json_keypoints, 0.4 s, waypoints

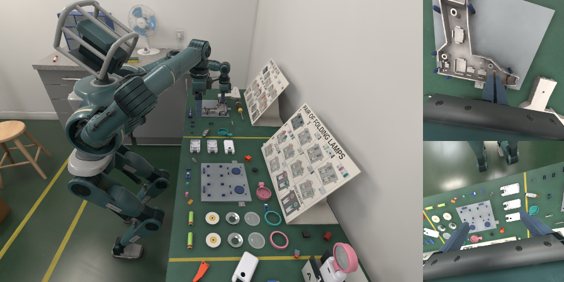R 406 -93 284, 0 0 -100, 0 100 0, 110. L 553 426 48, 0 0 -100, 0 100 0, 3. Base. Camera 411 -849 695, 5 79 -61, 100 -3 4
{"right": {"points": [405.8, -93.4, 404.3, 405.8, -158.4, 284.3, 405.8, -28.4, 284.3]}, "left": {"points": [553.2, 426.7, 168.1, 553.2, 437.6, 48.1, 553.2, 415.0, 48.1]}, "base": [0.0, 0.0, 0.000]}

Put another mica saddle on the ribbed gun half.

{"right": {"points": [405.9, -93.4, 404.3, 405.9, -158.4, 284.3, 405.9, -28.4, 284.3]}, "left": {"points": [553.1, 426.6, 158.6, 553.1, 438.4, 38.6, 553.2, 414.2, 38.7]}}
